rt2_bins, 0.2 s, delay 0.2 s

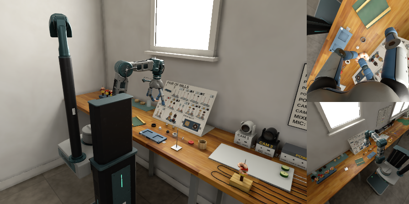R 14 -488 1102, 7 1 -100, -17 -99 -3, 9, tips 0 -14 156, 102 0 154, 0 15 157, -102 0 153. Base. Camera -955 501 1558, 67 -67 -33, -70 -71 2

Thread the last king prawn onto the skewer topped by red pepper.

0 128 128 128 128 128 128 255 128 128 128 128 128 128 128 128 128 128 128 128 181 128 129
